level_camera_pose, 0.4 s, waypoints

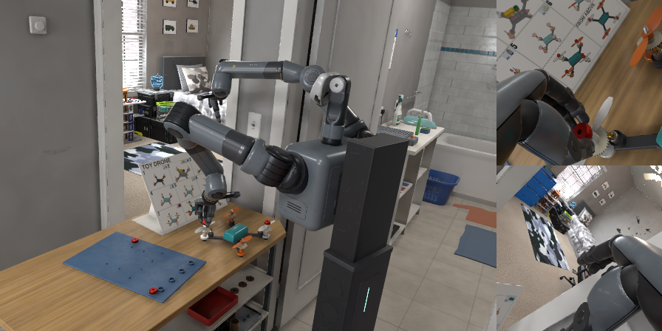R -108 357 1727, 11 90 41, -30 -37 88, 96, tips 17 -13 122, 29 106 123, 6 107 125, -18 107 121. L -105 741 1458, -3 100 1, 45 2 -89, 17, tips 17 -29 123, 25 -63 125, 6 -63 125, -14 -43 56. Base. Camera 828, 3 32 95, 100 -8 0
R473589682511590541470463588096t500500500i500500500m500500500r500500500 L474685614497600501545502411017t500500500i500500500m500500500r500500500 B500500500

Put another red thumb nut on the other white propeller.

L473685614497600502554503416020t500501500i500499500m500499500
